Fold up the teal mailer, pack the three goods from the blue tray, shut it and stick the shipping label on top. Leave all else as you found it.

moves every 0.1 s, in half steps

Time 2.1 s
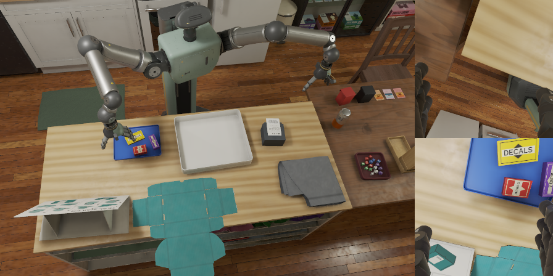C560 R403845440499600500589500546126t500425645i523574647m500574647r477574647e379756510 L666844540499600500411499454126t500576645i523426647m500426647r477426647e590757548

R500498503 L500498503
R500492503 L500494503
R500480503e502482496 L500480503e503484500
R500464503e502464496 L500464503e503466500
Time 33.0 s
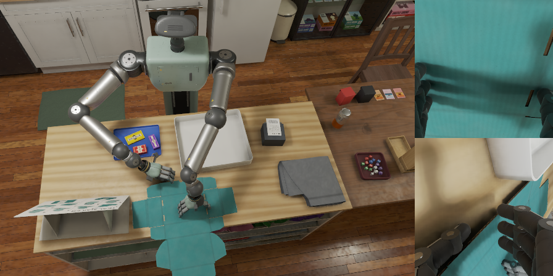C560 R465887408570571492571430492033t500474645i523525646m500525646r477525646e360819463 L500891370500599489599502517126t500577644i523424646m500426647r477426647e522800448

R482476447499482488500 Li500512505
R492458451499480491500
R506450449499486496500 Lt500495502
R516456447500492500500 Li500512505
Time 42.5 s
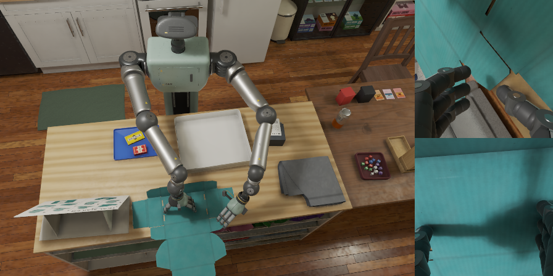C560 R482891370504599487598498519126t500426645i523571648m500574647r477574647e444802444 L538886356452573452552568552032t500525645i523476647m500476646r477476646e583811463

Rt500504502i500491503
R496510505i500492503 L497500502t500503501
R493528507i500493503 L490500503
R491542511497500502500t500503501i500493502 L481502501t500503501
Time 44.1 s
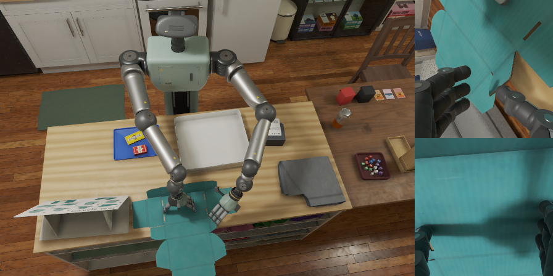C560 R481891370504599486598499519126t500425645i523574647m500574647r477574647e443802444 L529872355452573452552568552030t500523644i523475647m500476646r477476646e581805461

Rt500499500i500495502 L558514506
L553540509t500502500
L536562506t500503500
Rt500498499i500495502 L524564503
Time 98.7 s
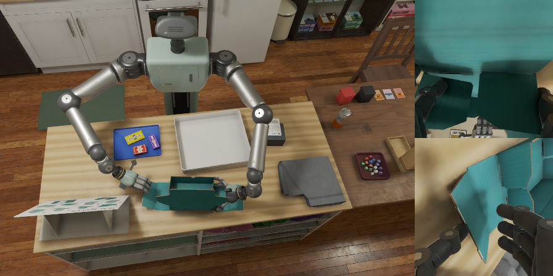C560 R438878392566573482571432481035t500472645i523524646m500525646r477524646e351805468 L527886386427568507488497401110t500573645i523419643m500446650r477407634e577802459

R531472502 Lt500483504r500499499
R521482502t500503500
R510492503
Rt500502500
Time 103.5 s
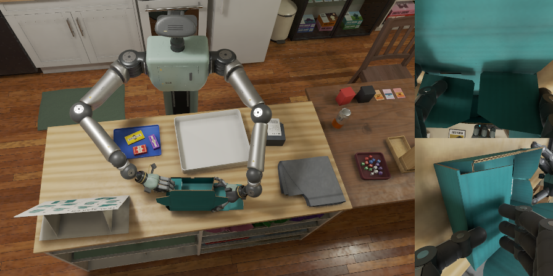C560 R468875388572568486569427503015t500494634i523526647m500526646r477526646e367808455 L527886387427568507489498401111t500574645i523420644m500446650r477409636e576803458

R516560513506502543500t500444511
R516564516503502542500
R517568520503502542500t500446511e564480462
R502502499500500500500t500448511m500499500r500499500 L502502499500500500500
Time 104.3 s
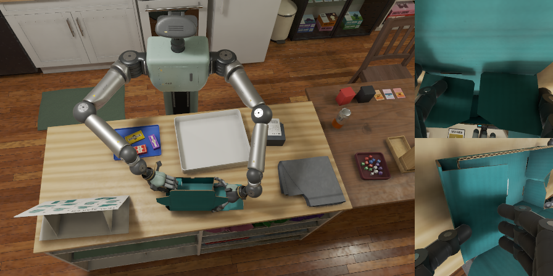C560 R470871388558580485581442503032t500476641i523525646m500525646r477525646e375798450 L527887387427568507489499401111t500574645i523420644m500446650r477409636e576803458

Rt500463504 Li500529508r500502501
R491536501503502510500t500464504
R493536500503502522500t500472505
R496538501502502528500t500489504m500501500r500501500
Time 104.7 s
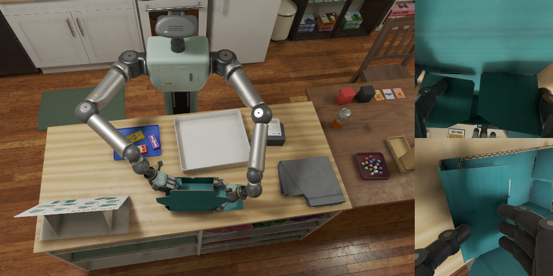C560 R470871388549586485587450502032t500476642i523525646m500525646r477525646e378795448 L527887387427568507489499401111t500574645i523420644m500446650r477409636e576803458

R496536501501502529500t500496503i500498500m500499500r500499500
R496534501501500529500t500501502i500496499m500496499r500496499
R501530502501500529500t500501502i500493499m500493499r500494499
R503526500501500529500t500496504i500495500m500495500
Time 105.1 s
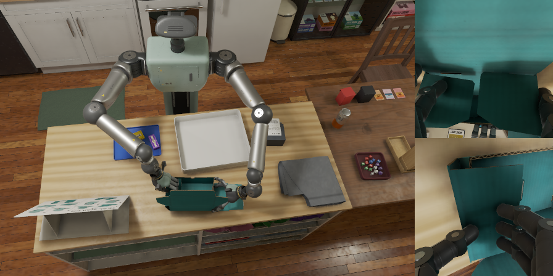C560 R469873388530594485595470502019t500485639i523524646m500521646r477521645e389790444 L527887387427568507489499401111t500574645i523420644m500446650r477409636e576803459

R503526500501500529500i500495499
R501528502501502529500i500496500r500499501
R498532501499502530500t500494504
R497534502500500532500m500501500r500501501
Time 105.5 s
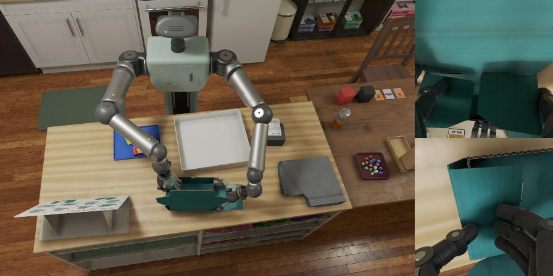C560 R470873388511598486599489502018t500484641i523524645m500520646r477520646e404785442 L527887387427568507489499401111t500574645i523420644m500446650r477409636e576803459

R496534501500500532500t500494503e584492494
R488536501500500527500t500493503i500499502m500503500r500502500
R478538501498500518500r500502500
R471542501498500501500t500490503i500505503m500506500r500506500
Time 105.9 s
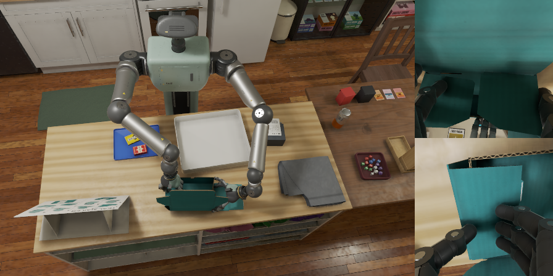C560 R471873387498599487600502502022t500482641i523523644m500522646r477522646e417782441 L527887387426567507489499401111t500574645i523420644m500446650r477409636e576803458

R470542499498500480500t500491503i500502502m500503500r500503500
R470546499500500468500t500485504i500505503m500505500r500505500
R473548500500500466500t500483506i500503503m500501500r500501500
R478552501500500466500t500474508i500505503m500504501r500504500 L500502497i500528508r500501500
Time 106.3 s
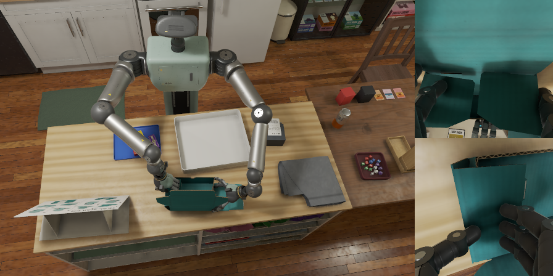C560 R468874387524596487597477502021t500488637i523528646m500526646r477526646e399786442 L527887387427568507489499401111t500574645i523420644m500446650r477409636e576803458

R484554502500500466500t500465508i500508502m500507500r500507500
R491556501501502467500t500460509i500508502m500506500
R496556501501502470500t500461511i500502501m500498500r500498500e446556517
R504554502501500474500t500454510i500501500m500499500r500499500e462548512
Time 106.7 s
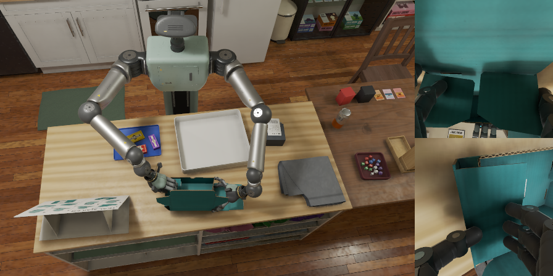C560 R467875387546588487589454502023t500489635i523534648m500530646r477530646e383794446 L527887387427568507489499401111t500574645i523420644m500446650r477409635e576803458

R511552502502500479500t500452511i500496499m500498500r500498500
R517552503502500482500t500448509i500498499m500502500r500502500
R521556502503500483500t500448508i500498499
R518560502504500488500t500449507 Lm500501500
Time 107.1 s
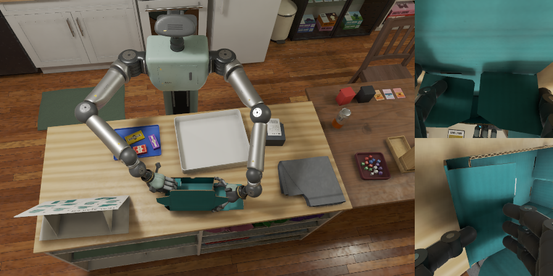C560 R468874387557581487582443501032t500481636i523531647m500531646r477531646e377797449 L527886387427568507489499401111t500574645i523420644m500446650r477409635e575804458

R502504496500500503500t500453508i500498500m500499500r500498500 L502504496500500500500 B500500500
Ri500498500m500498500r500498500
Rt500462504 Lt500481504m500502500r500505503
R502530506t500477501 Lt500477503i500509503m500502499r500511506
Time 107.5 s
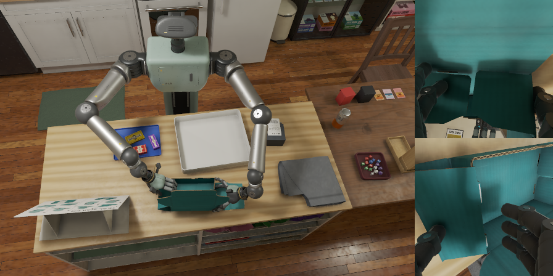C560 R468874386553584487585447501074t500438644i523530647m500529646r477530646e378796448 L528886385427568508490501401102t500567647i523430648m500447649r477408635e575803458

Rt500498501 Lm500502499
Rt500511503 Lt500479502i500510503m500502499r500512507
Rt500517503 Lt500481501i500512503m500502500r500512507
Rt500523503 Lt500485500r500511506
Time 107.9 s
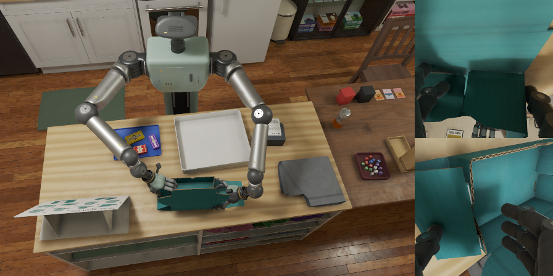C560 R468874386554583487584446501071t500441646i523530647m500529646r477529646e377797449 L528886386427568508490501400089t500556648i523429648m500450649r477414638e576802458

Rt500527501 Lt500489500i500511502m500501500r500510506
Rt500527499 Lt500496499i500509501m500499499r500505503
Rt500524498 Lt500500499i500507501m500497499r500500501
Rt500518497 Lt500502499i500506501m500496499r500499500
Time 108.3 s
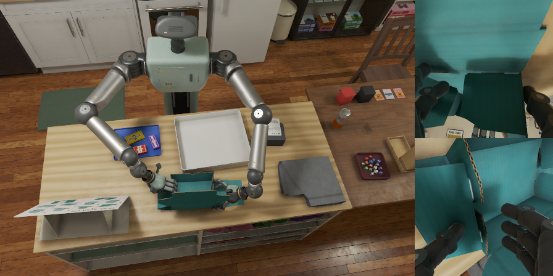C560 R469875387554583487584445501042t500469646i523530647m500529646r477529646e377797449 L528886386427568508490501401090t500556647i523429646m500448648r477420642e576802458

Rt500513497 Lt500503499i500505501m500496499r500498499
Rt500507498 Lt500503499i500505501m500496499r500498499
Rt500503499 Lt500502500i500504501r500498499
Rt500499500 Lt500501500
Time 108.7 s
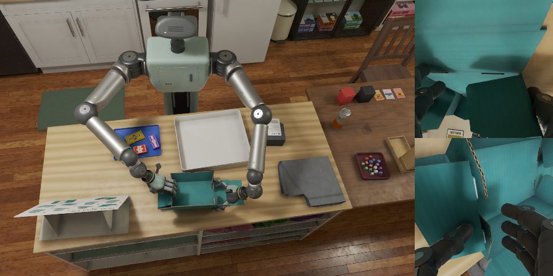C560 R468875387555583487583445501034t500478643i523530647m500529646r477529646e377797449 L528886386427568508490501401100t500562645i523429646m500444647r477418641e575802458

Rt500497501 Lt500501500m500498500
Rt500495501 Li500503501r500499499
Rt500494501
Rt500493501
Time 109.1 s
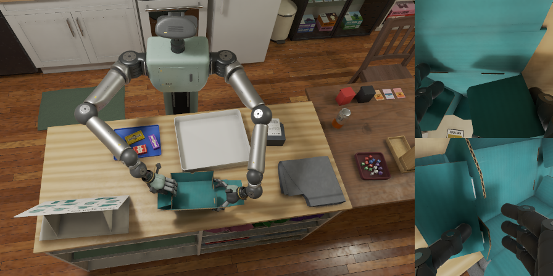C560 R468875387555583487583445501037t500475644i523530647m500529646r477529646e377797449 L528886386427568508490501401104t500564645i523429646m500443647r477417641e575802458

Rt500493501 Lt500497501i500504502m500501500
Rt500493501 Lt500495501i500505502r500501501
Rt500494501 Lt500494501i500506502m500502500
Rt500495501 Lr500502501
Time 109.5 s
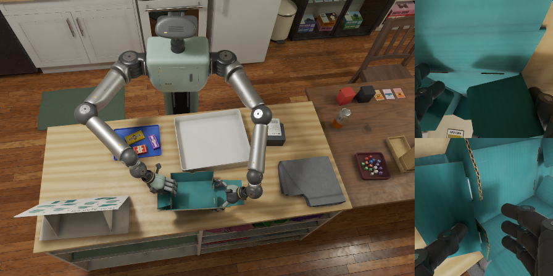C560 R468875387555583487583445501042t500470644i523530647m500529646r477529646e377797449 L528886386427568508490501401101t500563645i523429646m500444647r477417641e575802458

Rt500496501
Lt500496501
Rt500497501 Lt500497501i500505502
Lr500499500
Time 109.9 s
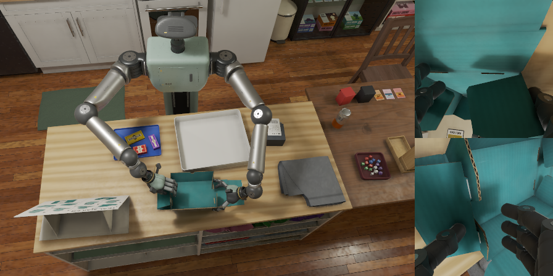C560 R468875387555583487583445501044t500468645i523530647m500529646r477529646e377797449 L528886386427568508489501401101t500563645i523429646m500445647r477418641e575802458

Rt500496501i500501500m500502500r500501500 Lm500499500
R507492507500496510500t500493501i500505500m500505500r500505500 Lt500497500
R514484512499492523500t500496500i500501500m500502500r500502500 Lt500498500i500505501
R520478515498492528500t500494500i500504500m500504500r500504500 Li500505501
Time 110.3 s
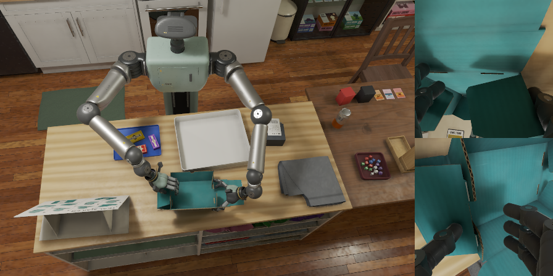C560 R470873388546588488589454505051t500463646i523532647m500532646r477532646e381794447 L528886386427568509489501401101t500563645i523428646m500444647r477417641e575802458

R523480515498494528500t500491499i500506500m500506500r500506500
R527480510500494527500t500488499i500509500m500509500r500509500
R532484507503496525500t500486499i500511500m500511500r500511500 Lt500499501i500504502m500499500
R537488503503498522500t500484499i500512500m500512500r500512500
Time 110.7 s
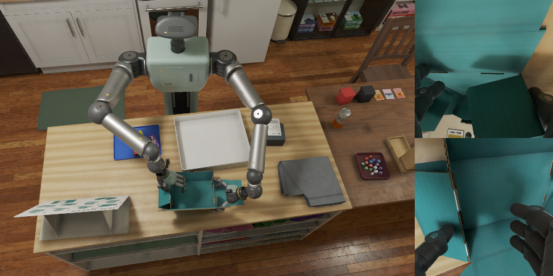C560 R476869390528595491596473508074t500451645i523542647m500542647r477542647e396785443 L528886386427568508489501401103t500564645i523428646m500444647r477417641e575802458

R537490503504500519500t500483498i500512500m500512500r500512500
R537488503504500519500t500483498i500512500m500512500r500512500e594476494
R537490503504500519500t500482498i500511500m500511500r500511500 Lt500496500i500506501m500501500r500501500
R537492501503498518500t500483498i500511500m500511500r500511500 Lt500495501i500506502
